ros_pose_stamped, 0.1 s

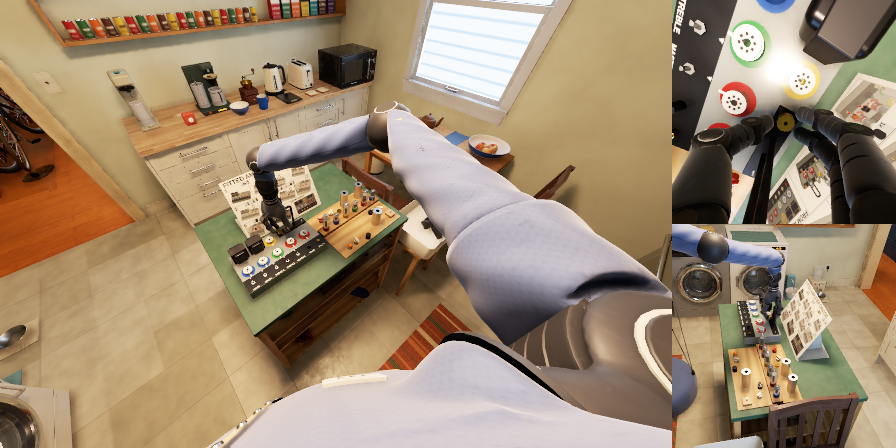R 836 39 932, 0 0 -100, 66 75 0, 27, tips 0 -25 177, 15 25 178, -15 25 179. Base. Head -17 49. Camera 150 -11 1717, 62 -20 -76, -29 -96 1
pose: {position: {x: 0.8357, y: 0.0393, z: 0.9324}, orientation: {x: -0.355, y: -0.935, z: -0.001, w: 0.002}}
gripper: {position: 0.0275}
thumb: {thumb_x: 0.0000, thumb_y: -0.0253, thumb_z: 0.1767}
index: {index_x: 0.0152, index_y: 0.0247, index_z: 0.1781}
middle: {middle_x: -0.0152, middle_y: 0.0246, middle_z: 0.1786}
base: {forward: 0.0000, left: 0.0000, turn_left: 0.000}
head: {pan: -0.294, tilt: 0.847}

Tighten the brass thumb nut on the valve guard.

pose: {position: {x: 0.8366, y: 0.0387, z: 0.9317}, orientation: {x: -0.170, y: -0.985, z: -0.004, w: 0.003}}
gripper: {position: 0.0280}
thumb: {thumb_x: 0.0000, thumb_y: -0.0254, thumb_z: 0.1766}
index: {index_x: 0.0152, index_y: 0.0248, index_z: 0.1781}
middle: {middle_x: -0.0152, middle_y: 0.0249, middle_z: 0.1785}
